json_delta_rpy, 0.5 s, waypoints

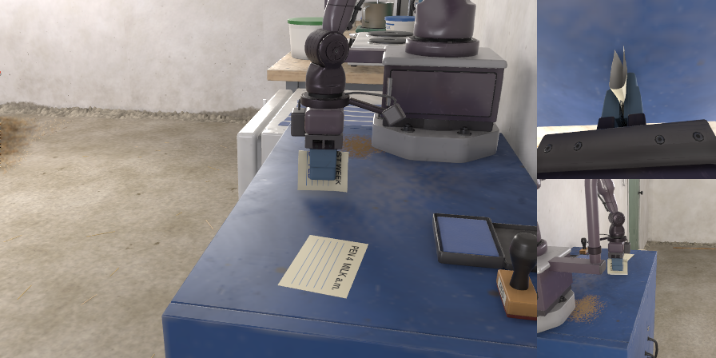R 297 -181 937, -1 0 -100, 99 11 -1, 2. Camera 1066 -98 1220, -91 -20 -36, -21 98 -1

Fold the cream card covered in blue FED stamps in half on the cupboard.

{"arm": {"position": {"x": 10.5, "y": 1.1, "z": -3.8}, "rotation": {"roll": -2.4, "pitch": 18.2, "yaw": -0.4}, "grip": 0.00}}
